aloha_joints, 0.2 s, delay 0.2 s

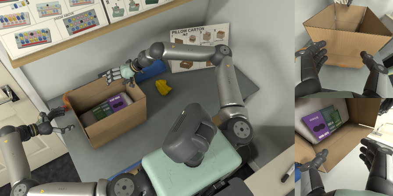R joints 105 30 -90 98 -54 5 87, 624 40 310, 34 56 -76, 12 77 63, 84, tips 0 -51 145, 23 51 147, 0 51 147, -23 51 146. L joints 81 66 -85 68 -64 64 114, 585 346 226, 13 -92 -37, -99 -15 1, 89, tips 0 54 145, 23 -53 147, 0 -53 146, -23 -53 147. Torso joints 737. Camera -99 259 1258, 49 -27 -83, -48 -88 1
[1.422, 1.147, -1.488, 1.182, -1.113, 1.118, 1.990, 0.71, 0.000, 0.054, 0.145, 0.023, -0.053, 0.147, 0.000, -0.053, 0.146, -0.023, -0.053, 0.147, 1.828, 0.526, -1.578, 1.706, -0.951, 0.088, 1.526, 0.67, 0.000, -0.051, 0.145, 0.023, 0.051, 0.147, 0.000, 0.051, 0.147, -0.023, 0.051, 0.146, 0.737]

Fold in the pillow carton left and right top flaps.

[1.425, 1.147, -1.493, 1.179, -1.115, 1.122, 1.986, 0.71, 0.000, 0.054, 0.145, 0.023, -0.054, 0.146, 0.000, -0.053, 0.146, -0.023, -0.053, 0.147, 1.655, 0.909, -1.423, 1.884, -0.769, 0.101, 1.922, 0.71, 0.000, -0.054, 0.145, 0.023, 0.053, 0.146, 0.000, 0.053, 0.147, -0.023, 0.053, 0.146, 0.737]
